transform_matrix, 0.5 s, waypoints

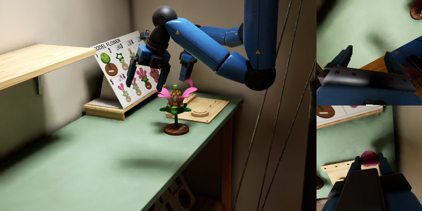R 566 -409 107, 26 -1 -96, -2 -100 0, 53. L 413 266 278, 34 5 -94, -68 -68 -28, 94. Base. Camera -217 1380 665, 44 -83 -34, -89 -45 -4
right matrix: 0.965 -0.019 0.263 0.566 -0.018 -1.000 -0.007 -0.409 0.263 0.002 -0.965 0.107; gripper: 0.053
left matrix: 0.650 -0.680 0.338 0.413 -0.734 -0.677 0.049 0.266 0.196 -0.280 -0.940 0.278; gripper: 0.094
base: 0.000 0.000 0.000

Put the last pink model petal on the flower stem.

right matrix: 0.791 -0.532 0.302 0.522 -0.536 -0.841 -0.077 -0.281 0.295 -0.101 -0.950 0.187; gripper: 0.043
left matrix: 0.650 -0.680 0.339 0.412 -0.734 -0.677 0.048 0.266 0.197 -0.280 -0.940 0.278
